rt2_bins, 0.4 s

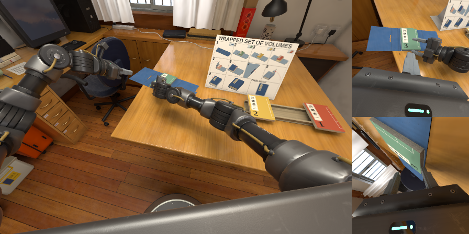R 803 24 47, 88 16 -45, -47 37 -80, 56. L 741 151 175, 51 -65 -56, -78 -62 0, 0. Base. Camera 126 -9 542, 62 -8 -78, -13 -99 0

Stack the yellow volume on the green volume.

0 137 83 149 130 131 128 125 128 128 128 128 128 128 255 128 128 128
